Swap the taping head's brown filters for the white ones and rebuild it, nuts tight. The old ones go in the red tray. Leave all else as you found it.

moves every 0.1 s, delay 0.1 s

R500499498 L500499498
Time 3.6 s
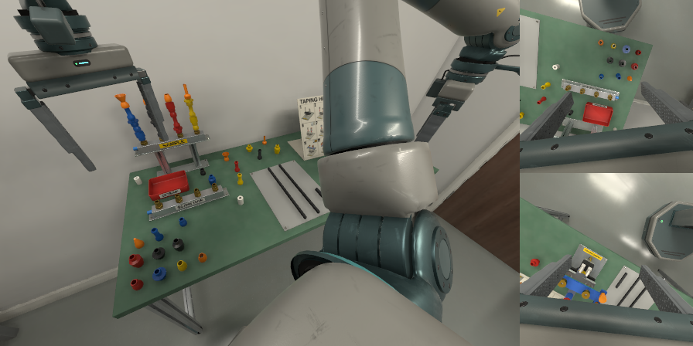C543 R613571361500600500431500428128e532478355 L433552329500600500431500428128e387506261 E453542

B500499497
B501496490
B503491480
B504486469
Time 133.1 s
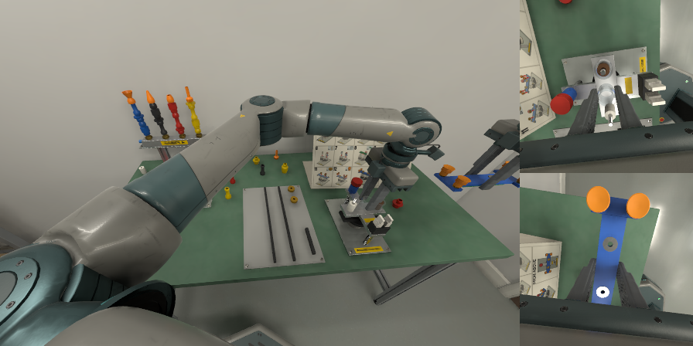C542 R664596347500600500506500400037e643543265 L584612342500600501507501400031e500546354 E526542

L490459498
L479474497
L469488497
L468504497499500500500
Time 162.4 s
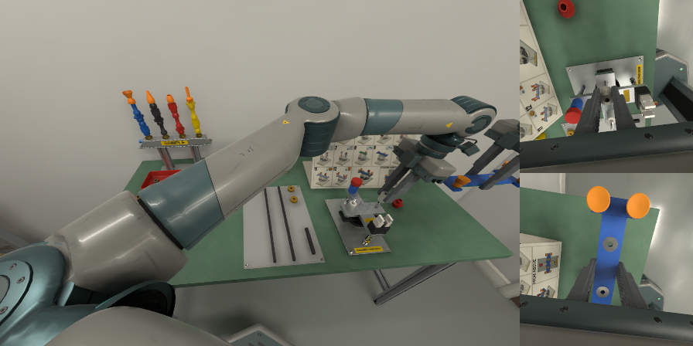C542 R664596348500600500506500400037e643543265 L596607343481598499507500400021e523542335 E526542

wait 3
L496499499
L495499499
hold
hold
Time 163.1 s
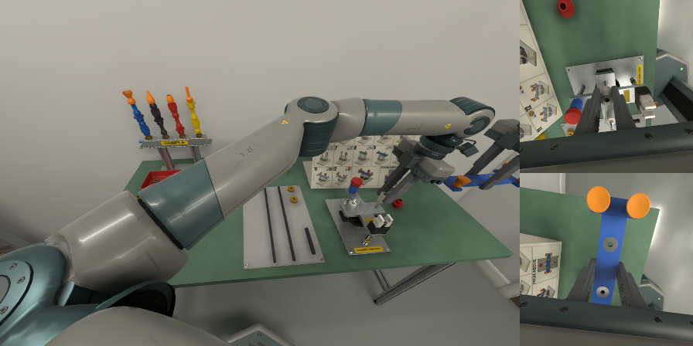C542 R664596348500600500506500400037e643543265 L596608343482598499507500400021e522542336 E526542

hold
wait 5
L496505499
L496512499
L496519499
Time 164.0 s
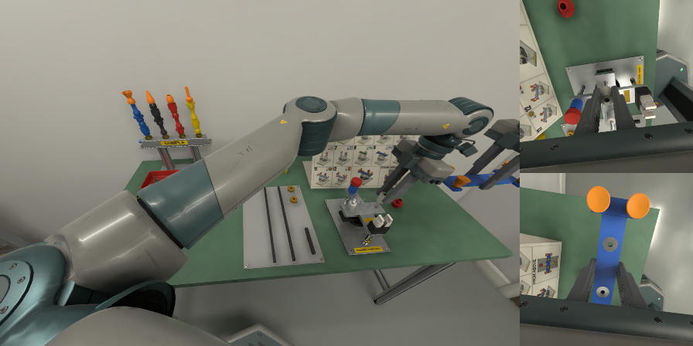C542 R664596348500600500506500400037e643543265 L596608343482598499507500400021e522542336 E526542

L496521499
L496519499
L496514499
L496508499
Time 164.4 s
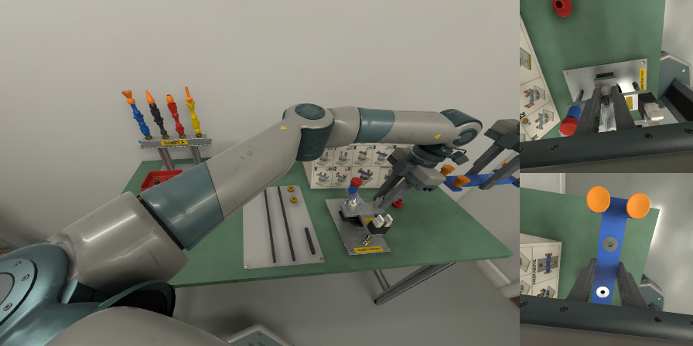C542 R664596347500600500506500400037e643543265 L596615343482598499507500400020e522546337 E526542

hold
hold
hold
L497499499
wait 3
L498499499
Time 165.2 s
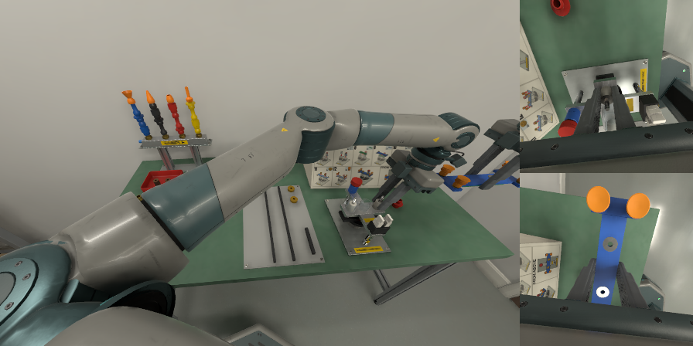C542 R664596348500600500506500400037e643543265 L596616343482598499507500400020e522547336 E526542

hold
hold
hold
hold
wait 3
